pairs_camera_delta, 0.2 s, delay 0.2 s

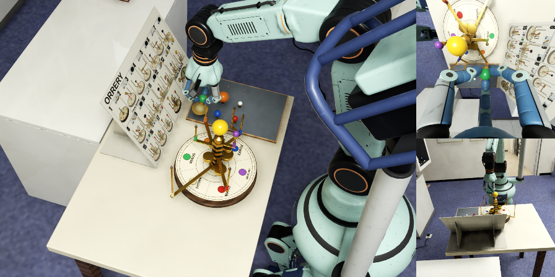R -14 -111 1273, -4 56 83, -68 -62 39, 17, tips 0 -17 145, 14 8 145, -14 8 145. Base. Camera 1265, 4 -57 -82

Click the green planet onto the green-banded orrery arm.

position x=-16 y=+53 z=+10 rotation rx=-0.6 ry=+1.9 rz=+3.1 grip=-15 thumb thumb_x=+0 thumb_y=+11 thumb_z=-5 index index_x=-15 index_y=-8 index_z=-8 middle middle_x=+15 middle_y=-8 middle_z=-8
